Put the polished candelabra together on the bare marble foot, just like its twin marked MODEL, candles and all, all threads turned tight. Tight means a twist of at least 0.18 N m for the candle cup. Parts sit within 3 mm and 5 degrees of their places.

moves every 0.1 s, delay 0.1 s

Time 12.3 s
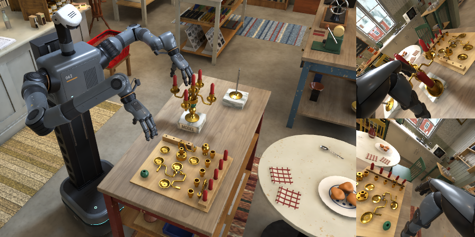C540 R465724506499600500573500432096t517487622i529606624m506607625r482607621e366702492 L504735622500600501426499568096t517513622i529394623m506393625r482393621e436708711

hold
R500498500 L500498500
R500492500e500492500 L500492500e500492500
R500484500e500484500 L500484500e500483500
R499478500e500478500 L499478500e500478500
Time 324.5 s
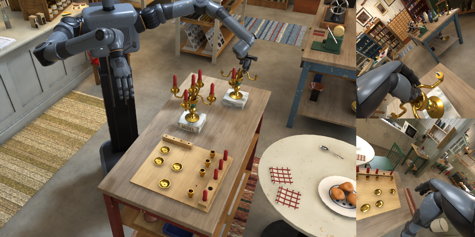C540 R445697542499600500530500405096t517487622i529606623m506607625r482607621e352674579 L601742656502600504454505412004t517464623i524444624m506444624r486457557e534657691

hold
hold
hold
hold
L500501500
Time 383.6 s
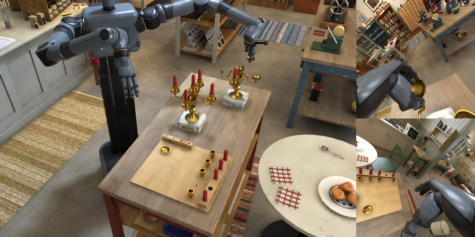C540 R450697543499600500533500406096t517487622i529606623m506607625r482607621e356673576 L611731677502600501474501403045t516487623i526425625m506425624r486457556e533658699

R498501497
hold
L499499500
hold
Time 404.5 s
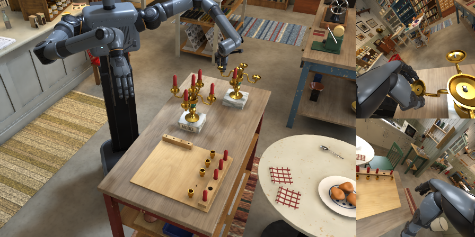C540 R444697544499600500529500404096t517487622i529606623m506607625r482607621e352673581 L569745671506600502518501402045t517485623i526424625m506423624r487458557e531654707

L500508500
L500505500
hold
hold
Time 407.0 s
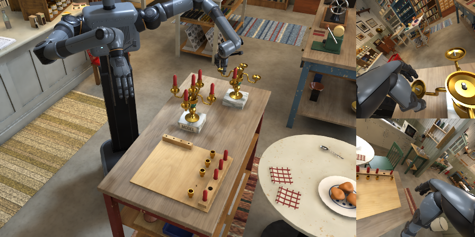C540 R444697544499600500529500404096t517487622i529606623m506607625r482607621e352673581 L570747671506600502518501402059t517491624i527416625m506416625r487460567e531655706

L508476495499506500500
L515475489499512500500
L523478482500519501500
L529484477500525501500
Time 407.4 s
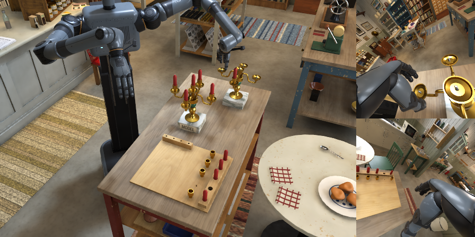C540 R444697544499600500529500404096t517487622i529606623m506607625r482607621e352673581 L573737668506600501509500400059t517491624i527416625m506416625r487460567e530653708

L532488475500528501500
L533490475499528502500
L533491474499529502500
L532492475500528501500
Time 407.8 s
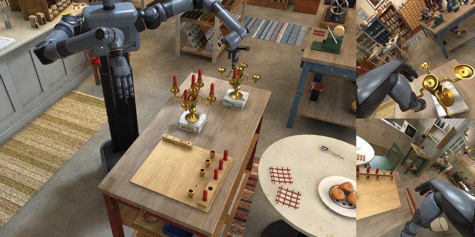C540 R444697544499600500529500404096t517487622i529606623m506607625r482607621e352673581 L586731658503600499469500405059t517491624i527416625m506416625r487460567e532654704

L530494477500525500500
L527496480499520500500
L521497483500512500500
L515498488500506500500e503502487
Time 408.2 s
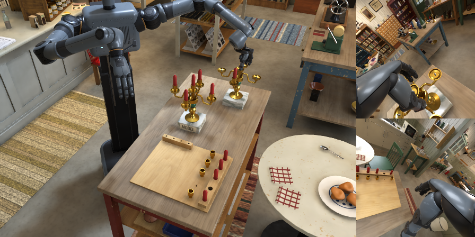C540 R444697544499600500529500404096t517487622i529606623m506607625r482607621e352673581 L599728648501600499437499422059t517491624i527416625m506416625r487460567e533656699

L507499494
L501499498499501499500
hold
hold
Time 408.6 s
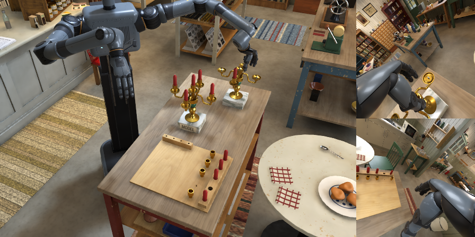C540 R444697544499600500529500404096t517487622i529606623m506607625r482607621e352673581 L603728644500600499433499426059t517491624i527416625m506416625r487460567e534657696

L500500501
hold
B502500494
B506500483
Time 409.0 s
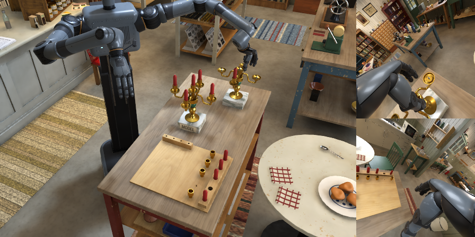C540 R444697544499600500529500404096t517487622i529606623m506607625r482607621e352673581 L603728644501600498433499426059t517491624i527416625m506416625r487460567e534657696

B512500468
R498501497 L499500495 B517499454
R497502495 B521499442
R497502495 B525498434
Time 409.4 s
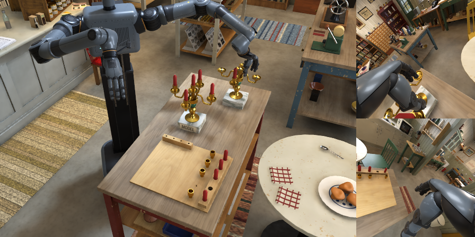C540 R434697538499600500522500402096t517487622i529606623m506607625r482607621e344673581 L600728625501600498427499432059t517491624i527416625m506415625r487460567e535657681

L498499498 B527498429
B528498425
B528498425
L499499501 B528498428
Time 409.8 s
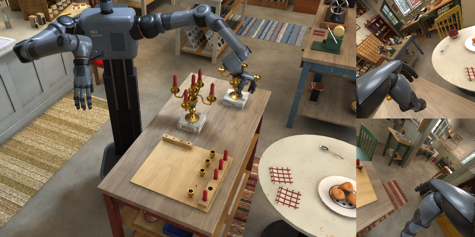C540 R403697523499600501501501400096t517487622i529606623m506607625r482607621e325673585 L584728573500600498414499448059t517491624i527416625m506415625r487460567e533657643

R499500501 L499499500 B526498433
B523498441
L500499502 B519499452
B514499465
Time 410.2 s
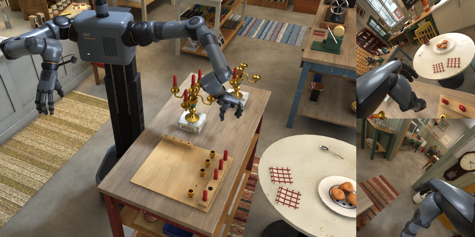C540 R370698516499600501480501402096t517487622i529606623m506607625r482607621e307673593 L557728528500600498406499467059t517491624i527416625m506416625r487460567e522657606

L503499504 B509499479
R504498503 L504500504 B504499491
L504500504
R503499501
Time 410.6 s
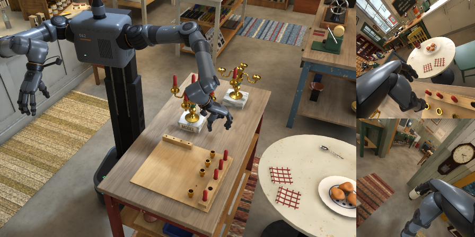C540 R358697515500600501473501404096t517487622i529606623m506607625r482607621e301673597 L546728513500600498403500474059t517491624i527416625m506416625r487460567e517657594

hold
hold
hold
hold
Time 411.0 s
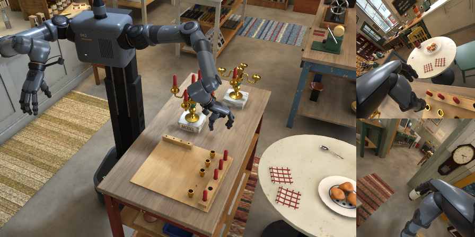C540 R360697515499600501473500404096t517487622i529606623m506607625r482607621e302673596 L547728514500600498403499474059t517491624i527416625m506415625r487460567e517657595

hold
hold
L499507501t500497500i500503500m500503500 B500500500
L497516502500499500500t500495500i500505500m500505500
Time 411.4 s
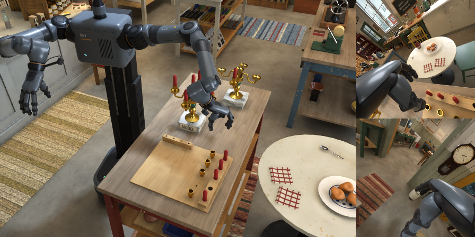C540 R360697515499600501473500404096t517487622i529606623m506607625r482607621e301673596 L547728514500600498403499474059t517491624i527416625m506415625r487460567e517657595

L494527503500496500500t500495500m500505500
L493537504500494500500t500495500i500505500m500505500
L491547505500492500500t500496500i500504500m500505500
L491554506500490500500t500496500
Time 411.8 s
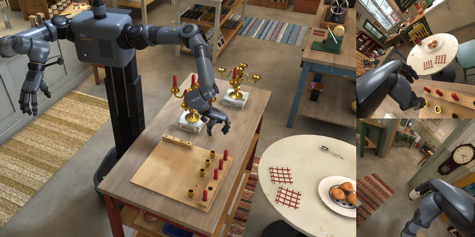C540 R359697515499600501473500404096t517487622i529606623m506607625r482607621e301673596 L545739515500600498405499469049t517486624i526421625m506421625r487460567e517660592

L491555507499489501500t500499500m500501500
L490552506499490501500t500494499i500504499m500503499r500500498
L491546506500491500500t500499500i500501500m500501500r500499500
L493539505500493500500t500496500i500503500m500503500r500500499
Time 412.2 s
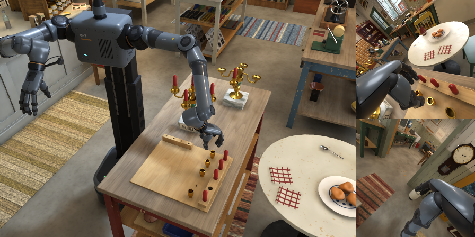C540 R360697515499600501473500404096t517487622i529606623m506607625r482607621e301673596 L541763518499600497411498455042t517483623i526425625m506424625r487460566e514670584

L495532504499495500500t500501500i500499500m500499500r500500501
L495526503499497500500t500501500i500499500
L497518502500498500500
L499512501
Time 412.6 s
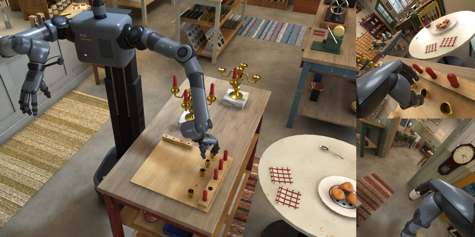C540 R359697515499600501473500404096t517487622i529606623m506607625r482607621e301673596 L538778519499600497415498447039t517481623i526426624m506425624r487460566e510678579

hold
L499501500
hold
hold
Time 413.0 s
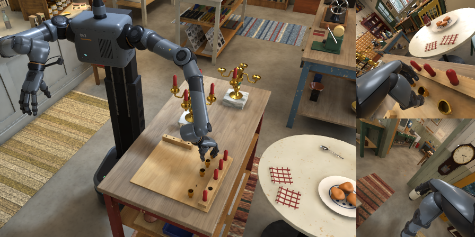C540 R359697515499600501473500404096t517487622i529606623m506607625r482607621e301673596 L538781519499600497416498446041t517482623i526425625m506425624r487460567e509681578

hold
L500506500
L500512500
L500516500
